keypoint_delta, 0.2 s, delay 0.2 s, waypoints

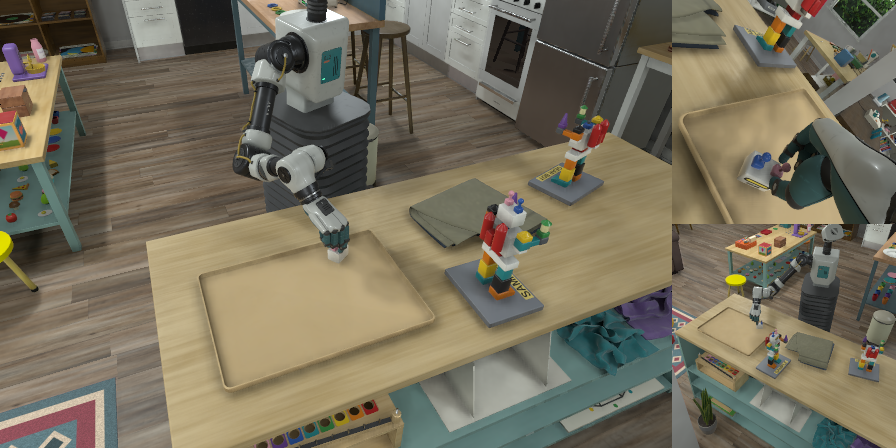R -8 779 903, 3 100 -5, 77 -5 -64, 9, tips 15 29 124, 15 65 126, 6 42 71, -10 40 65, -22 39 58. Base. Camera 833, 0 62 79, 100 1 0

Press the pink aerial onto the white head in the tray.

R495492505513500491506498497t500500500i501500500m500501502r500500501l500500501 B500500500
